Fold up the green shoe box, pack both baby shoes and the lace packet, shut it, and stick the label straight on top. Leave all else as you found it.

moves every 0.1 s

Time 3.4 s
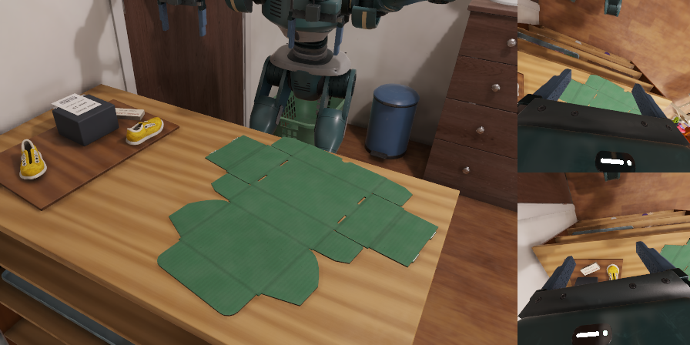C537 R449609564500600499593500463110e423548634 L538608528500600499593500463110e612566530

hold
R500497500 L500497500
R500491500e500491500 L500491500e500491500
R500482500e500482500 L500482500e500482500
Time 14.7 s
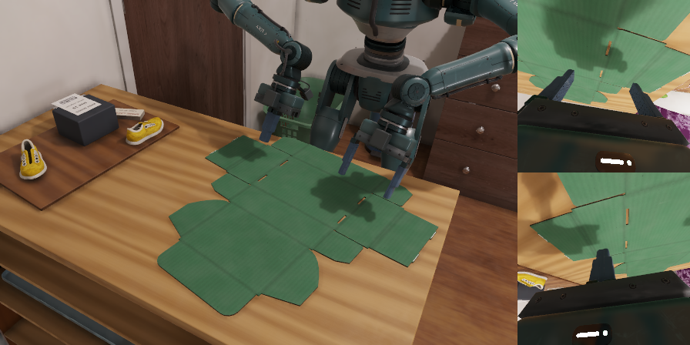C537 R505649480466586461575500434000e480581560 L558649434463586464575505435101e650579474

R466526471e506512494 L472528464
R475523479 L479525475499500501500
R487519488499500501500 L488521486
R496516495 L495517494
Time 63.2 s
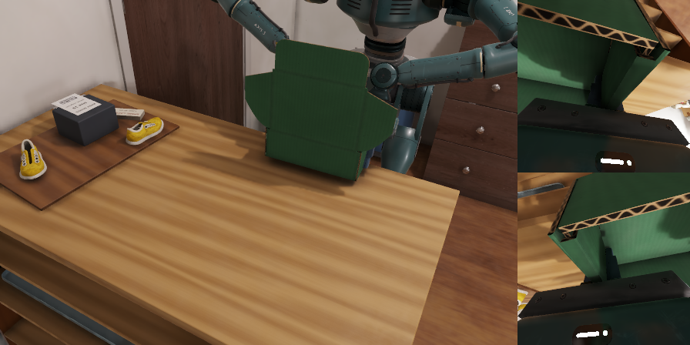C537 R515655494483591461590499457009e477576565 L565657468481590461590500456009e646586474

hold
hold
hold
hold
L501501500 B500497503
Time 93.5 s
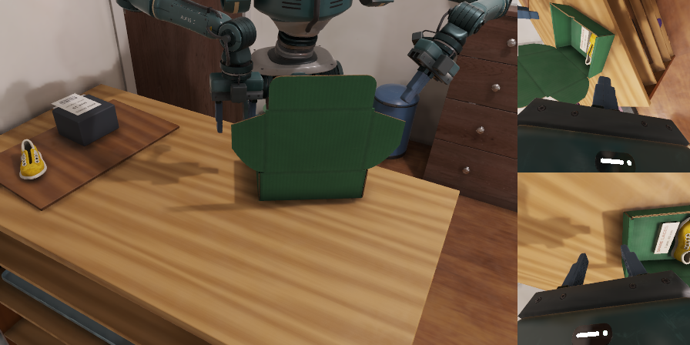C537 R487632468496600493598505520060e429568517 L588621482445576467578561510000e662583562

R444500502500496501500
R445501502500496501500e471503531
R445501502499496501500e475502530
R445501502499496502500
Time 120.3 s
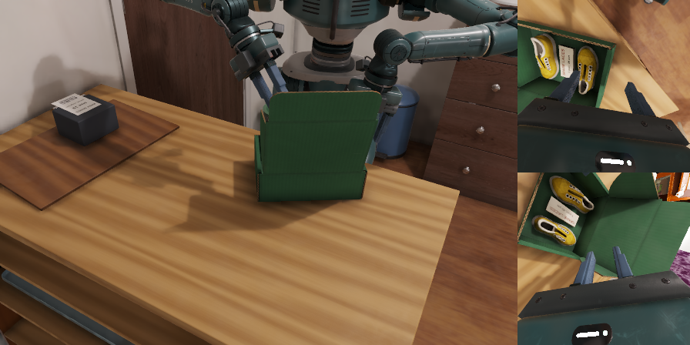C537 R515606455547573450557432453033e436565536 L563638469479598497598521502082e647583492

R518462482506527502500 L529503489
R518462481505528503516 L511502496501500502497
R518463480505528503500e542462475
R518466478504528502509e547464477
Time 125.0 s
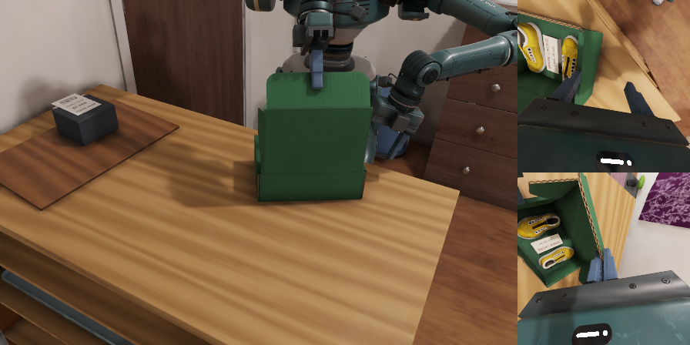C537 R532596449503574433504433426003e463545518 L570647466470595498595530504079e655588498

R501507502483499499500e483553491
R501507501482499499500e483570490
R501508499482500499500e491567493
R502508498482500499500e495557498 Le493503496
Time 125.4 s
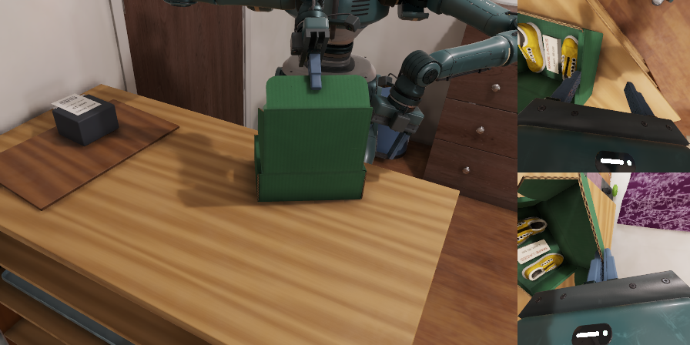C537 R532597451504555417503417445003e457568515 L570647466470595498595530504079e656588498

R502509498482499499500e496551502
R502509498483499499500e499546504
R502509496483499499500e500545506 Le492499495
R503509494483500499500e501544508
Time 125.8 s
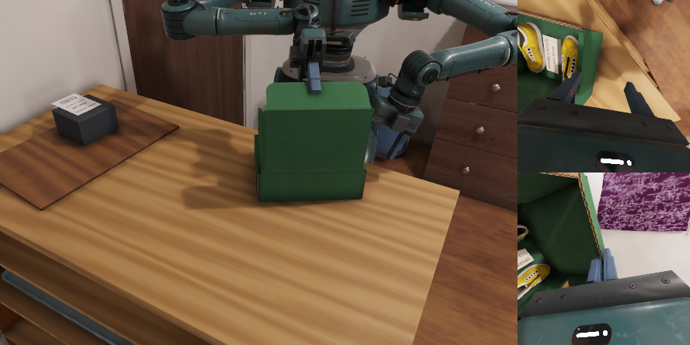C537 R531599450504532405501405468003e456587517 L570647466470595498595530504079e655588498

R503510493483499499500e503544511
R503510495484499499500e504543513
R502508509e502539515
R501506523500499501500e502532515
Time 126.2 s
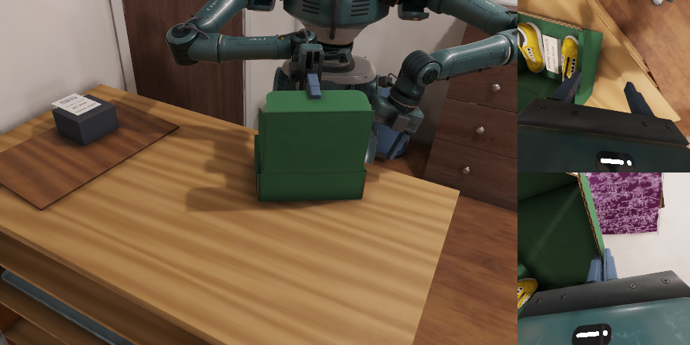C537 R531601451504510401500401490003e456604522 L570647466470595498595530504079e655587497

R501506528e502527515
R501508526e502525515
R501509522503499500500e503524515
R502510520e504524515
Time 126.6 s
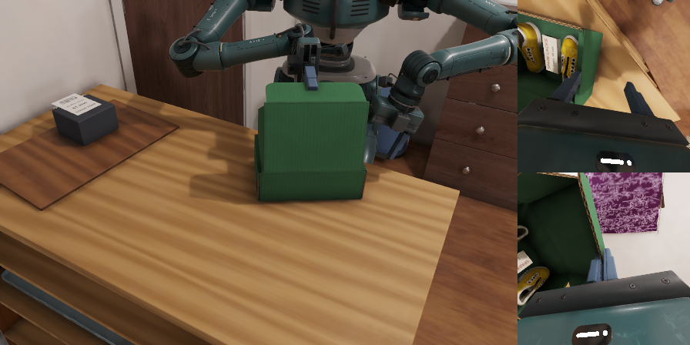C537 R531603462504512401500401488003e457615529 L570647466470595498595530504079e656587498

R502511518501499500500e504523516
R502513517e504524518
R502514516e504524520
R502513515501499500500e505522520
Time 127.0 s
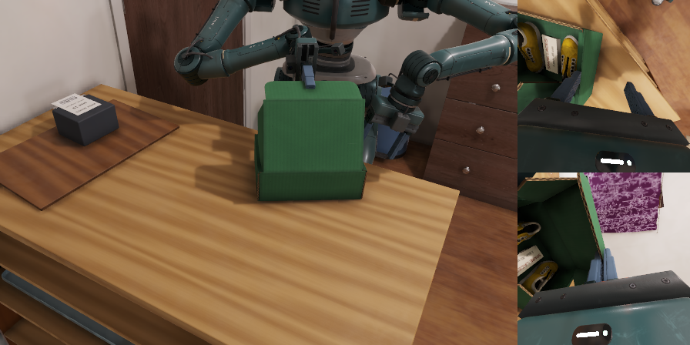C537 R530606469504511401500401489003e458624536 L570647466470595498595530504079e656587498

R503511510e504514514
hold
hold
hold
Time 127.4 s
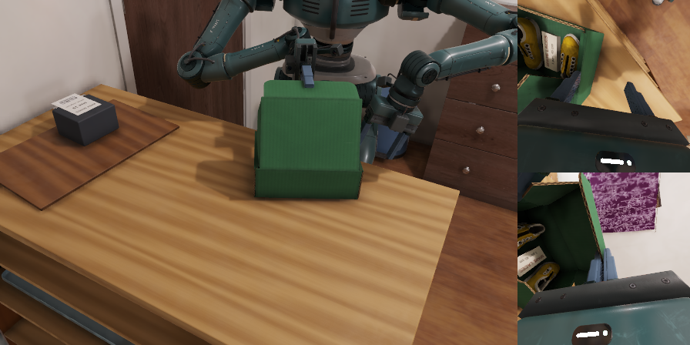C537 R530607472503509400500400491003e459627540 L570647466470595498595530503080e655587497

hold
R503517504505501501511e507511508
R503528509507503501525e513521516
R502532510509504501500e512520517
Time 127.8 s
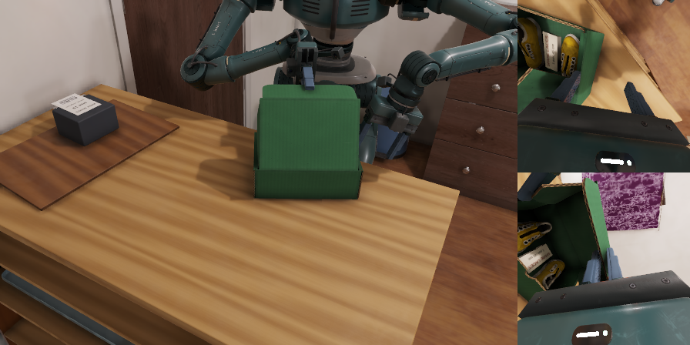C537 R531611475501513401500401487018e461632543 L570647466470595498595530503080e655588497

R501531508510503501524
R501531506512501501500e507512514
R501533505513500500517e507513516
R501535505516499500500e507511513
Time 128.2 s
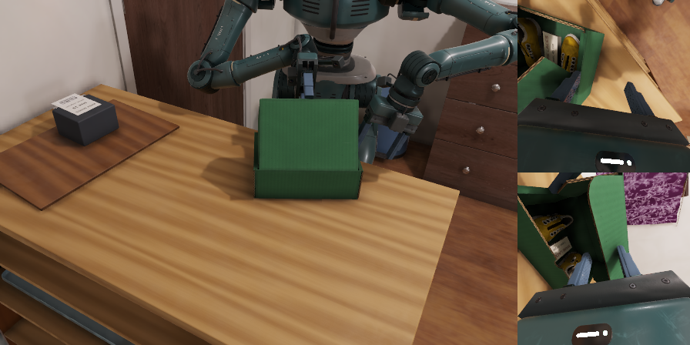C537 R531621478498524403499403476047e464637549 L570647466470595498595530503080e655588497

R501537505519499501507e506507507
R501538505519500501500e505504504
R501538506517500501500e503503505
R501536506513500501500e500503508
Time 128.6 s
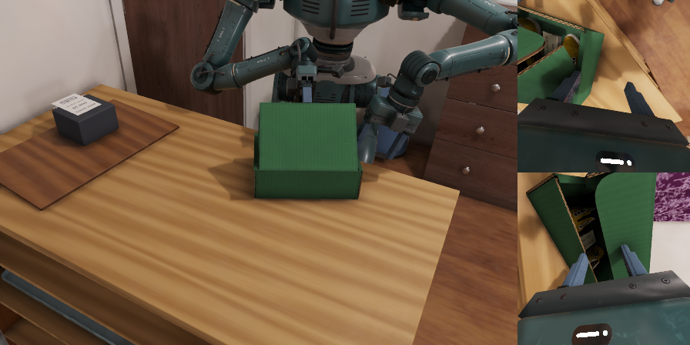C537 R531634481498544410498410456060e466639552 L570647466470595498595530504080e655587497

R501533505508499501500e498503510
R501530504e497503511
R501524505503499501487
R501508510506500500500
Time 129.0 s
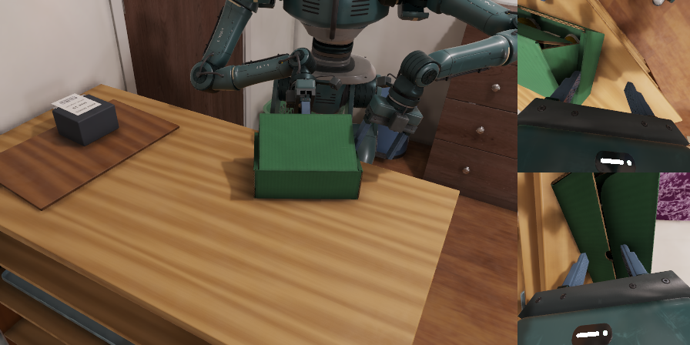C537 R531646484499552414499414448059e465640556 L570647466470595498595530504080e655588497

R501491514508500500473
R501479511510499501500
R500474504511499501477e514497477
R500472499511500500500e518495471
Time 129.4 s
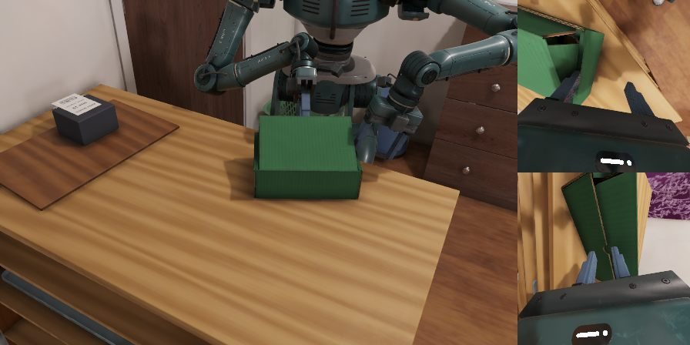C537 R531638488499562421499421438023e469641552 L570647466470595498595530504080e655587497

R500473495511500500486
R501477485514500501500
R501482475516500501491e516477456
R500485469517500500500e498459448
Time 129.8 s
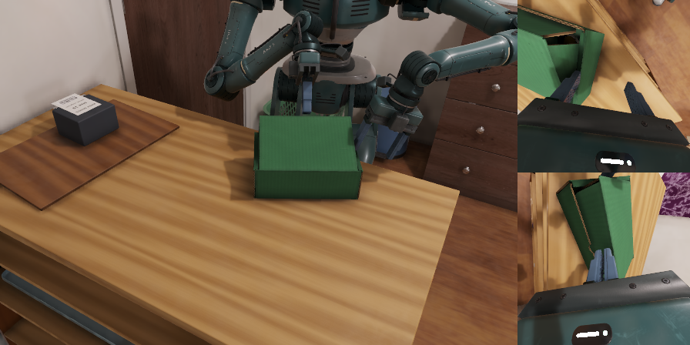C537 R531629485499573432499432427004e477636537 L570647466470595498595530504080e655587497

R498487469517501500500e491454453
R498493480511501500500e495471473
R500498492
R501501498501499500500
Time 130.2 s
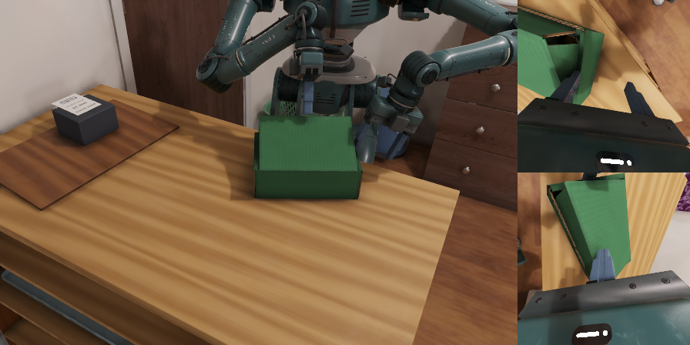C537 R531625475499585447498447415000e474623524 L570647466470595498595531504080e655588497

hold
R500501499
R500504499
R499516497502500500500
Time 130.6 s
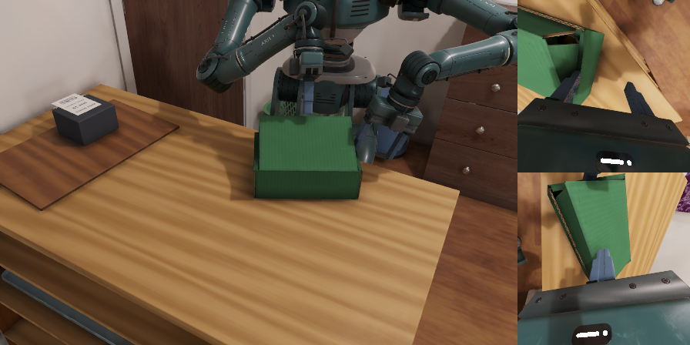C537 R531625475499585447499447415000e474623524 L570647466470595498595530504080e655588497

R498527495504500500500
R498528495
R499523497
R500519498
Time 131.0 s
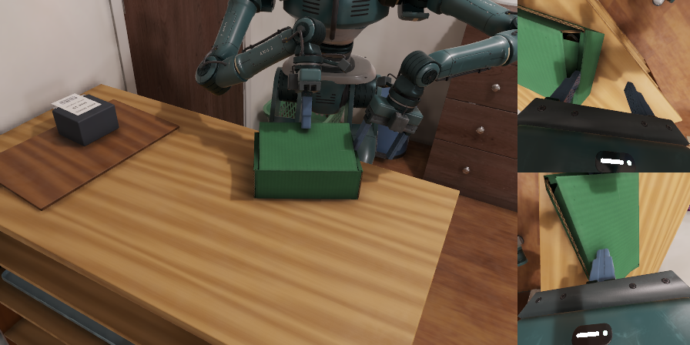C537 R530634474499587450499450413000e473627528 L570647466470595498595530504080e655588497

R500518499
R499518499
R499517499e494503507
R499511498
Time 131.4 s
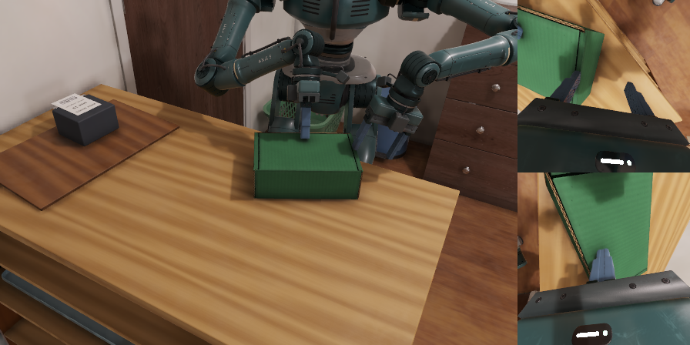C537 R530641474499587450499450413000e471629532 L570647466470595498595530504080e655588497

hold
hold
R496482496501498501510 L502492500500502493494
R492463494501497502520 L501473501499504491479
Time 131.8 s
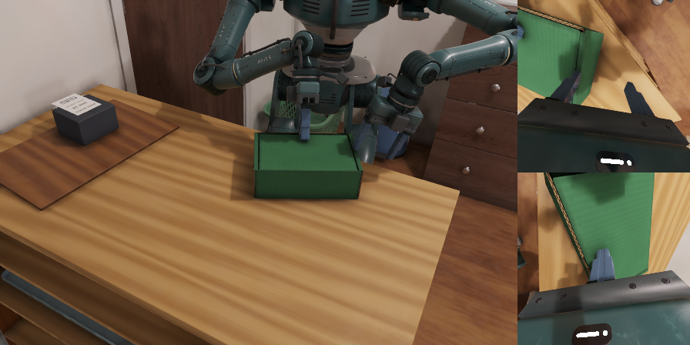C537 R530640474499587450500450413000e471628531 L570646466472596499596528503077e655587497

R484458494501494502500 L498464503495504490500
R476468497501492502528e476476492 L501470507493501489475
R463482497501494495500e452475510 L502478509491499488500
R456492499501497486500e444486531 L502480509491499488478
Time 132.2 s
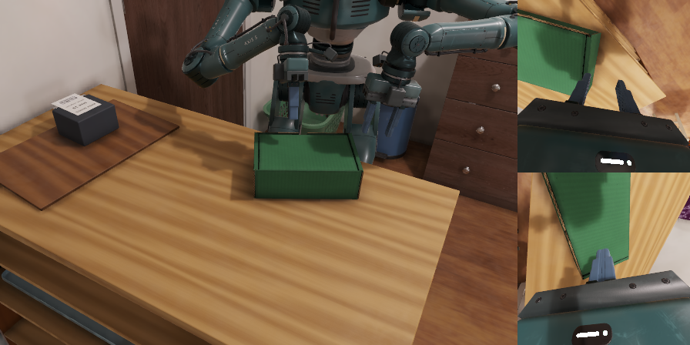C537 R520626472504587451508451413003e462619528 L570633468486598490599514499043e651579494

R450500502501500479500e446500551 L502480509492499488500
R449505504500503478500e454505561 L502481508493499489500
R447506505500506480500 L501488505495499494500
R445506505500508483500
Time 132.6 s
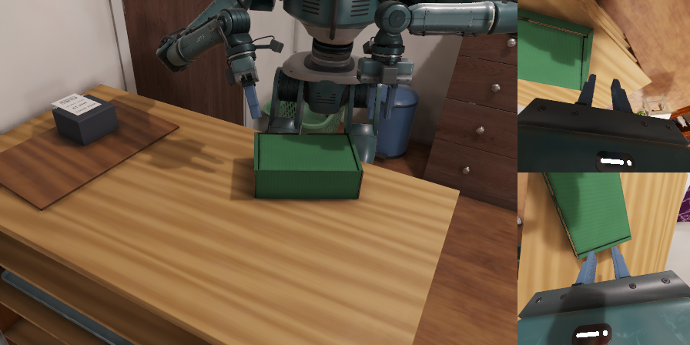C537 R499627474527582450491451413028e442619551 L571626471499598479600500499028e646573491

R444505506499510486500
R443504507498511489500
R444502509497511492500
R442501510495512494500
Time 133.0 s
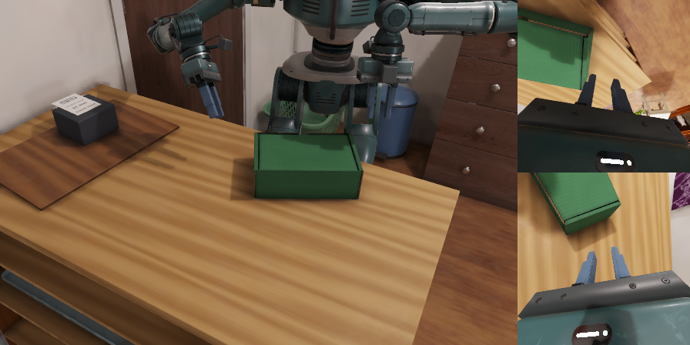C537 R475628477533575443470452418028e433614574 L571626471499598479600501499028e646573491

R443499511494512496500e492488548
R443499513493513498500e501498544
R443498515491513500500e511510542
R444497517490513501500e518519538
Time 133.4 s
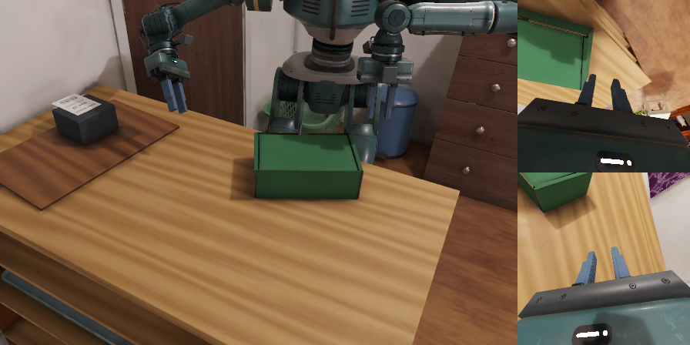C537 R452627483525567430455445430028e433612593 L571626471499598479600501499028e646573491

R443496519489514503500
R443496521488515505500 L501501500500500499500
R444496523487515506500
R445495525486515507500 L500500500
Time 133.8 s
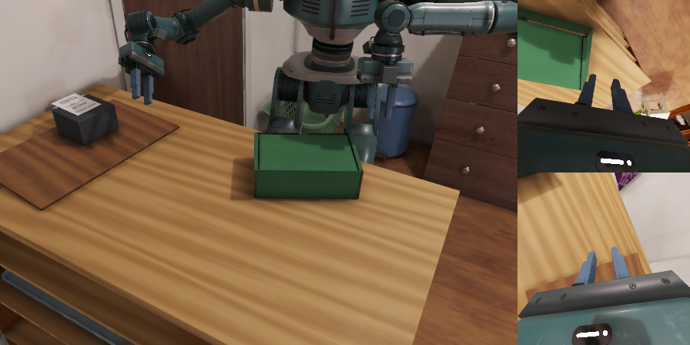C537 R429624492506555417447431451028e443621606 L571626471500598479600500499028e646573491

R445495527485515509500
R445494528485515511500
R445494529485515513500e529517514
R447494530485515515500e526515510
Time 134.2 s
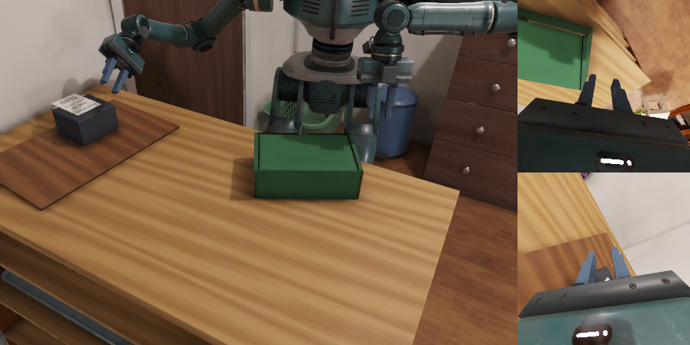C537 R409622503484538409449417475028e456630613 L571626471500598479600500499028e646573491

R447496531486515516500
R447497532487514518500
R447501532491513520500
R448507532495513522500
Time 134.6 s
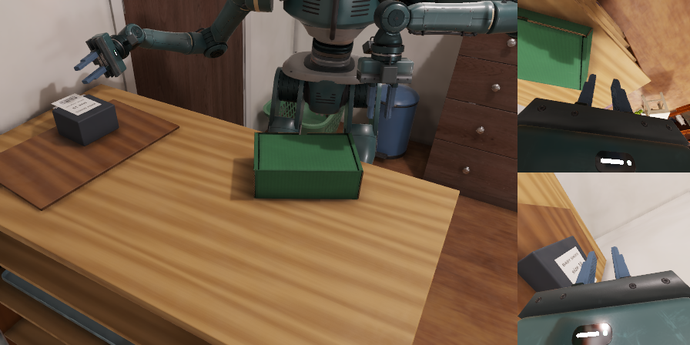C537 R384621519456511411472404502028e464636613 L571626471500598479600500499028e646573491

R451515529500512523500
R456520525504509521500
R472515515505505513500
hold
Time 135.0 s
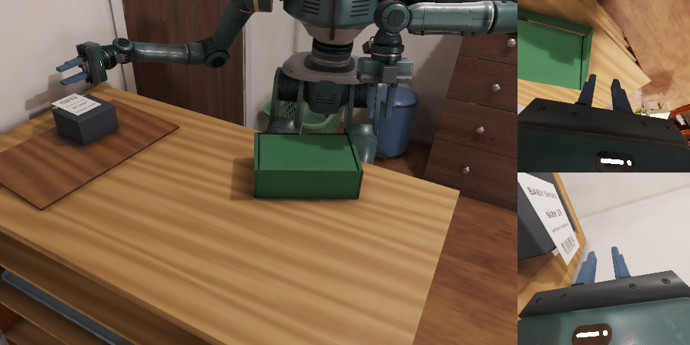C537 R367627529444500417498400501028e466640605 L571626471500598479600500499028e646573491

R499500501501501502500
hold
hold
hold
hold
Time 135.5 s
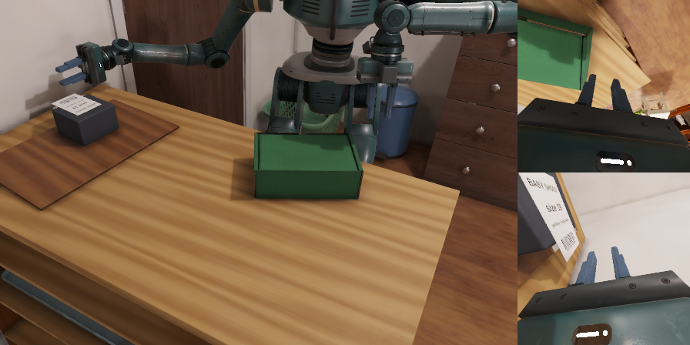C537 R367627529443500418500400500028e466640605 L571626471500598479600500499028e646573491

R501499500
R501498501
hold
hold
hold
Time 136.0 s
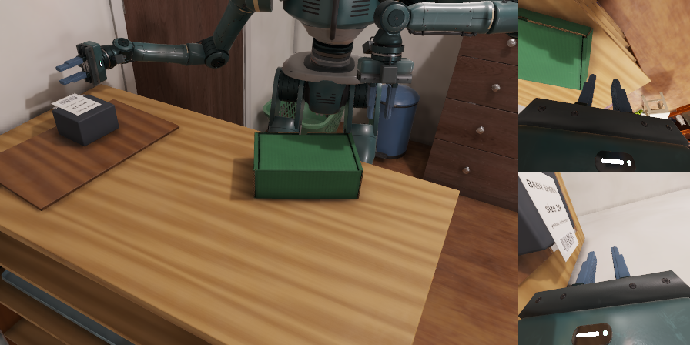C537 R367627530443500418500400500028e466640605 L571626471500598479600500499028e646573491

R497513500
R495525500
R495531500
R497529498
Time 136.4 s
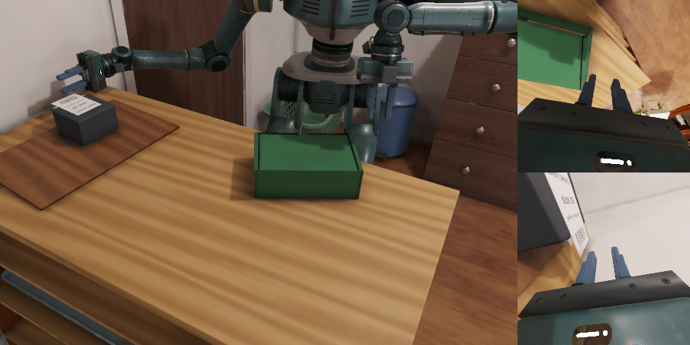C537 R366633530443500418500400500028e467643601 L571626471500598479600500499028e646573491

R502519495500501500500
R508510492
R510503491
R510501491
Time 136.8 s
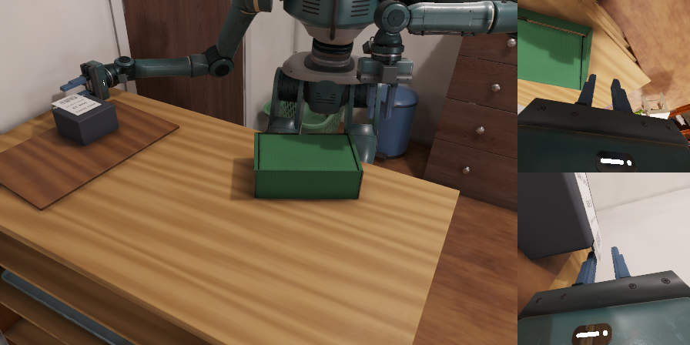C537 R368640527442500418500400500028e470645597 L571626471500598479600500499028e646573491

R507501494
R503501498
hold
R499500501500500500497
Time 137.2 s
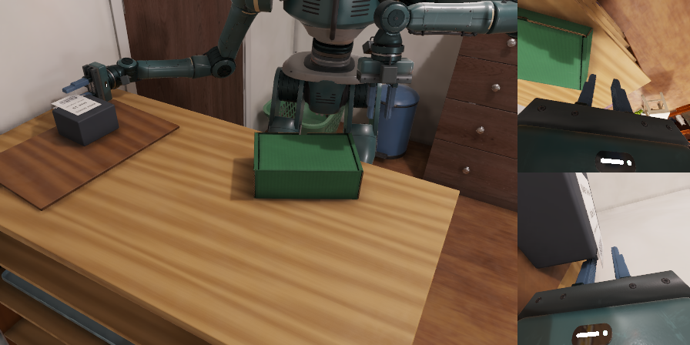C537 R369641525442500418500400500028e471645597 L571626471500598479600500499028e646573491

hold
R500500500500500500497
hold
R500500500500500500497
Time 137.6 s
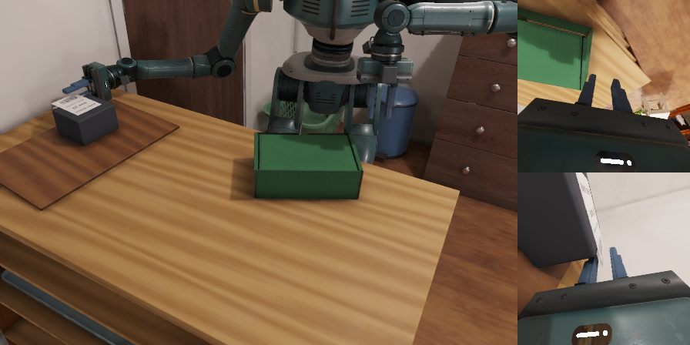C537 R369641526442500418500400500022e471645597 L571626471500598479600500499028e646573491

hold
R500500500500500500497
hold
R500500500500500500497
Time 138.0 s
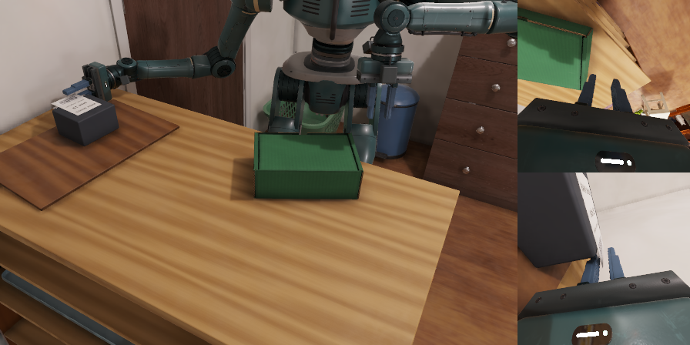C537 R369641526442500418500400500016e471645597 L571626471500598479600500499028e646573491

hold
R500500500500500500497
hold
R500500500500500500497
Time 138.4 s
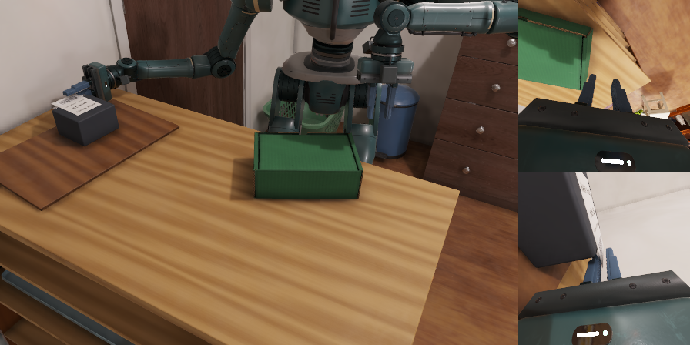C537 R369641526442500418500400500010e471645597 L571626471500598479600500499028e646573491

hold
R500500500500500500497
hold
hold
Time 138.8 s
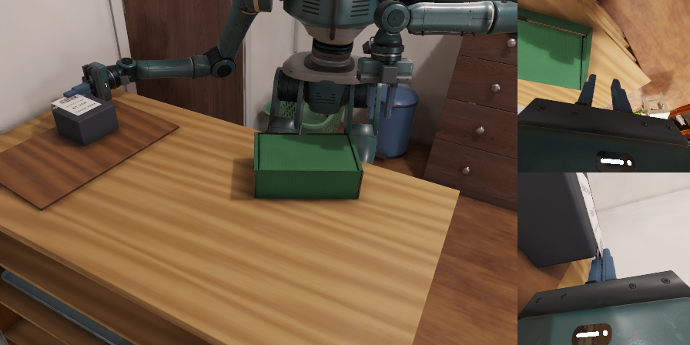C537 R369641526442500418500400500000e471645597 L571626471500598479600500499028e646573491

hold
R501494499
R501488499
R502483498
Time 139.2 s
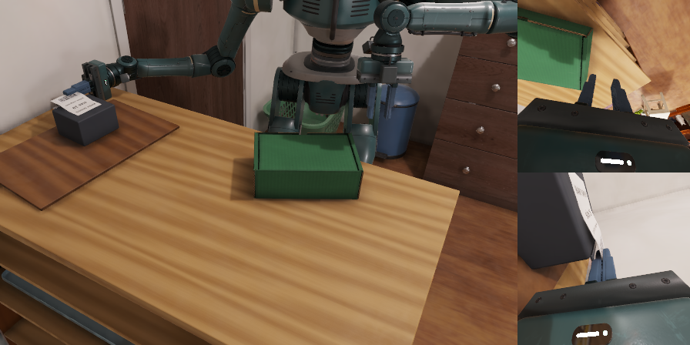C537 R369638525442500418500400500000e471645599 L571626472500598479600500499028e646573491

R502482499
R503480498
R503476498e491490516
R502467498e486486519
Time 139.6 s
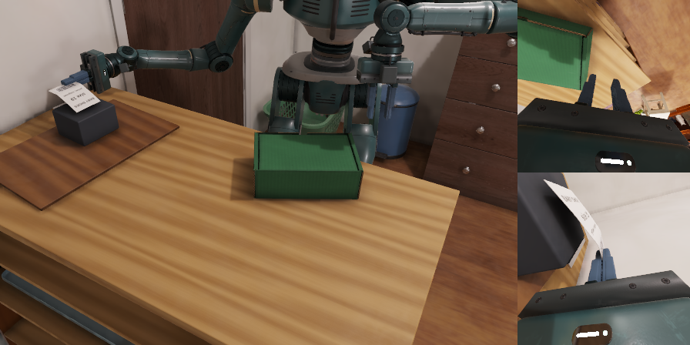C537 R370631525442500418500400500000e468642604 L571626471500598479600500499028e646573491

R501464499
R500474500
hold
hold
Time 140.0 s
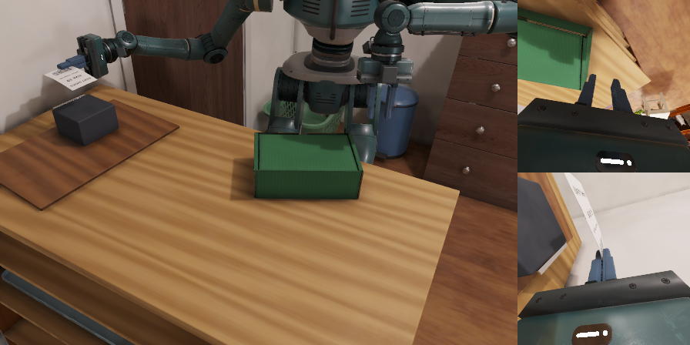C537 R371619524442500418500400500000e464638609 L571626471500598479600500499028e646573491

hold
hold
hold
hold
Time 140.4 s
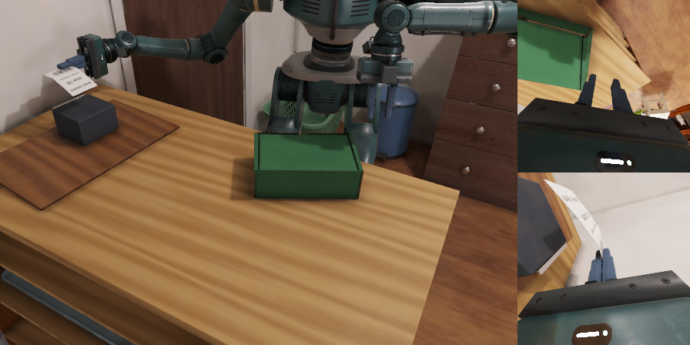C537 R371619524442500418500400500000e464638608 L571626471500598479600500499028e646573491

hold
B500501499
B501506497
B503512493
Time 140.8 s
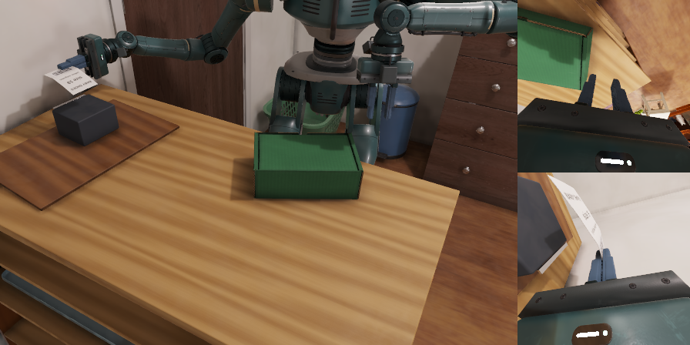C537 R371620525442500418500400500000e465638608 L571626471500598479600500499028e647573491

B505519488
B507525484
R500500500 B508530482
B509533480
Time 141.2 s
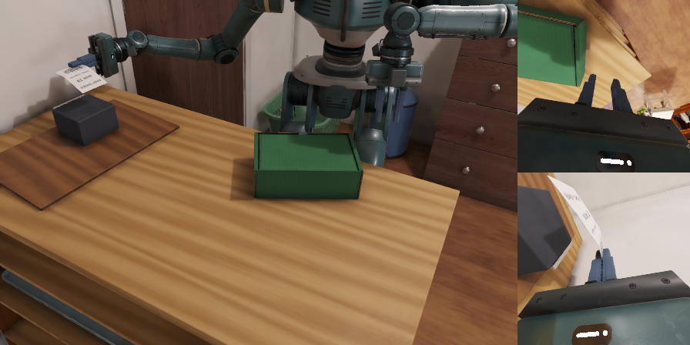C537 R378620528439500421500400500000e475638608 L576626467499598479600500495028e652573483

B510535479
B511537477
B510536478
B509534479
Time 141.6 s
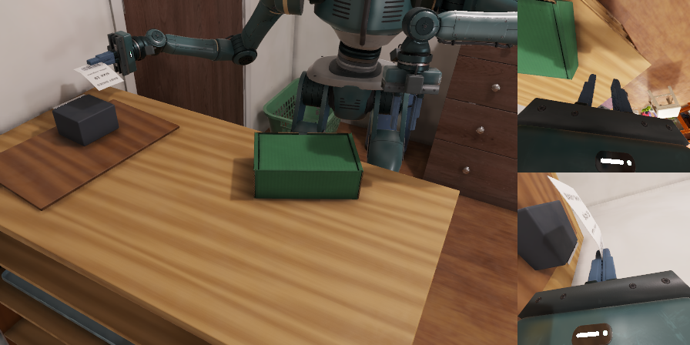C537 R389619533434500425500400500000e491638607 L582626459498598479599500489028e659573470

B508531481
B508527483
B506522486
B504515490
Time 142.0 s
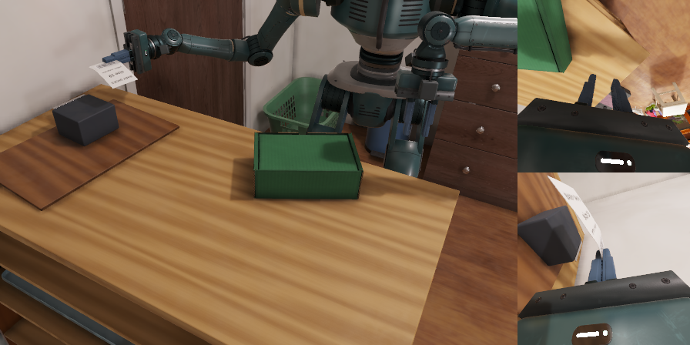C537 R398619536430500428500400500000e503638605 L587626453497598479599500484028e664573460

B502509495
hold
hold
hold
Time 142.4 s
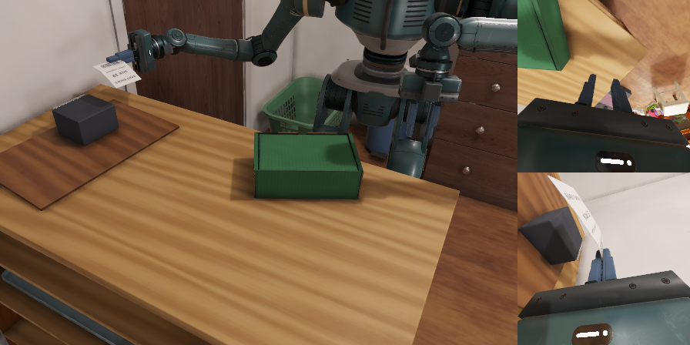C537 R399620537430500429500400500000e505638604 L588626452497598479599500483028e665573458

hold
hold
R521498485500493498500 L483500507501497500497
R541495470501486497500 L465500514503494500500
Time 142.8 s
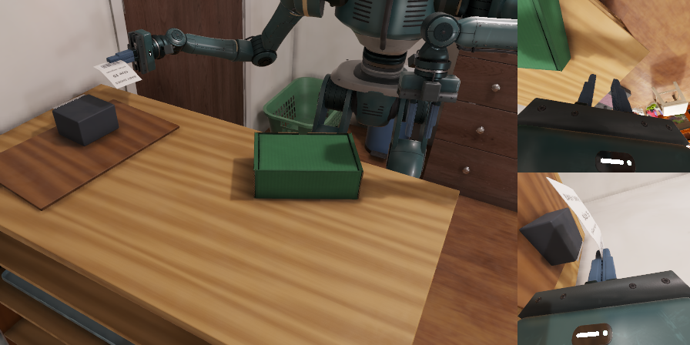C537 R402619535432500427499400500000e506638605 L586626452497598480599500484028e663573458

R551495462501483496500 L455500517504493500500
R552495461501483497500 L456500517504492500497
R551495461501483497500 L457500517503492500500
R551496461501483498500 L459500516503493500497
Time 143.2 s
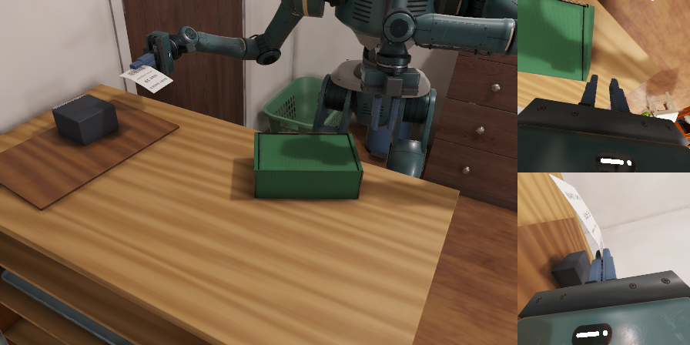C537 R423617519451505413495400498000e508638607 L568626460500599485600500495022e643573455

R550496460501484498500 L473499510
R550497461502486499500e495498500 L491499504501499500497
R551497462502487499500 L500500500500500501500
R551500464502487499500 L501500500500500501497
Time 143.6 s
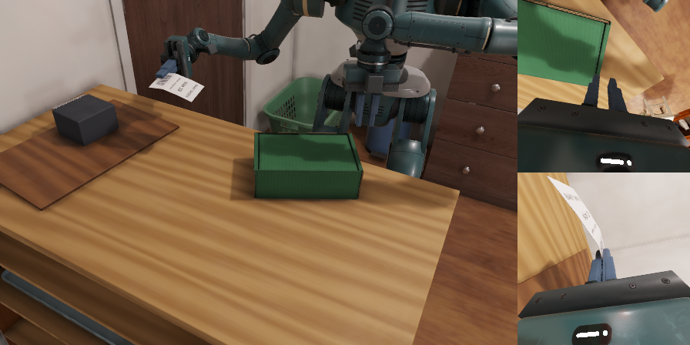C537 R441616504468507406494400494000e507637607 L561626463500599487600499499016e635574456

R551501465501488499500
R552502467501489500500 L500500500500500500497
R554503468500490500500
R554504470500491500500 L500500500500500500497
